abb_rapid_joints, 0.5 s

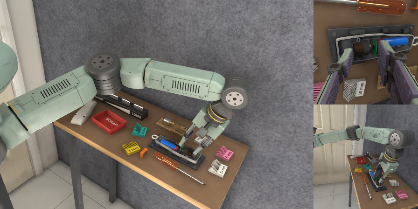R joints 35 108 97 64 76 112 104, 498 -506 863, 12 33 -94, 34 87 35, 39. Torso joints 542. Camera -137 -468 1406, 83 12 -55, 20 -98 9
MoveAbsJ [35.1,108.1,96.6,64.0,75.6,112.1,103.8], vmax, fine, tool0;
g_MoveTo 38.5;
Set_torso [542.1];

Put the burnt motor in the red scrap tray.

MoveAbsJ [35.1,108.0,98.1,64.6,75.0,110.6,103.6], vmax, fine, tool0;
Set_torso [543.7];
